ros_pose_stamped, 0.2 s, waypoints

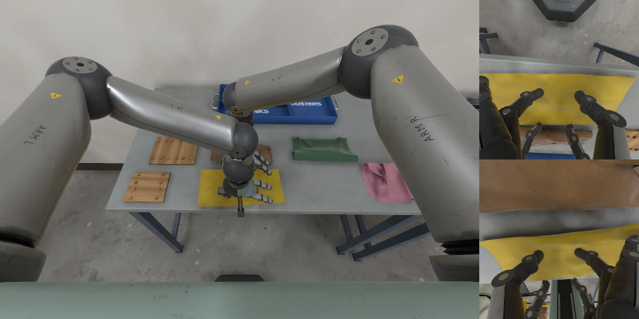R 525 -2 44, -16 0 -99, -1 -100 0, 49, tips 0 -34 145, 23 101 130, 0 33 147, -23 102 129. L 428 3 40, 15 0 -99, 1 100 0, 49, tips 0 34 145, 23 -103 129, 0 -33 147, -23 -103 129. Base. Head 0 54. Camera 129 0 666, 58 0 -82, 0 -100 0
right_pose: {position: {x: 0.5247, y: -0.0019, z: 0.0436}, orientation: {x: -0.997, y: 0.004, z: 0.081, w: 0.001}}
right_gripper: {position: 0.0490}
right_thumb: {thumb_x: 0.0000, thumb_y: -0.0341, thumb_z: 0.1448}
right_index: {index_x: 0.0230, index_y: 0.1013, index_z: 0.1304}
right_middle: {middle_x: 0.0000, middle_y: 0.0326, middle_z: 0.1465}
right_ring: {ring_x: -0.0230, ring_y: 0.1023, ring_z: 0.1291}
left_pose: {position: {x: 0.4276, y: 0.0029, z: 0.0399}, orientation: {x: 0.003, y: 0.997, z: 0.002, w: 0.074}}
left_gripper: {position: 0.0491}
left_thumb: {thumb_x: 0.0000, thumb_y: 0.0341, thumb_z: 0.1450}
left_index: {index_x: 0.0230, index_y: -0.1026, index_z: 0.1289}
left_middle: {middle_x: 0.0000, middle_y: -0.0326, middle_z: 0.1467}
left_ring: {ring_x: -0.0230, ring_y: -0.1028, ring_z: 0.1291}
base: {forward: 0.0000, left: 0.0000, turn_left: 0.000}
head: {pan: -0.001, tilt: 0.949}

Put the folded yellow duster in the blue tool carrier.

right_pose: {position: {x: 0.5237, y: 0.0003, z: 0.0422}, orientation: {x: -0.997, y: 0.002, z: 0.081, w: 0.002}}
right_gripper: {position: 0.0487}
right_thumb: {thumb_x: 0.0000, thumb_y: -0.0327, thumb_z: 0.1449}
right_index: {index_x: 0.0230, index_y: 0.1026, index_z: 0.1291}
right_middle: {middle_x: 0.0000, middle_y: 0.0317, middle_z: 0.1466}
right_ring: {ring_x: -0.0230, ring_y: 0.1026, ring_z: 0.1288}
left_pose: {position: {x: 0.4276, y: -0.0001, z: 0.0391}, orientation: {x: 0.000, y: 0.997, z: 0.000, w: 0.074}}
left_gripper: {position: 0.0492}
left_thumb: {thumb_x: 0.0000, thumb_y: 0.0337, thumb_z: 0.1451}
left_index: {index_x: 0.0230, index_y: -0.1020, index_z: 0.1296}
left_middle: {middle_x: 0.0000, middle_y: -0.0320, middle_z: 0.1467}
left_ring: {ring_x: -0.0230, ring_y: -0.1021, ring_z: 0.1299}
base: {forward: -0.0001, left: -0.0001, turn_left: 0.000}
head: {pan: -0.003, tilt: 0.949}
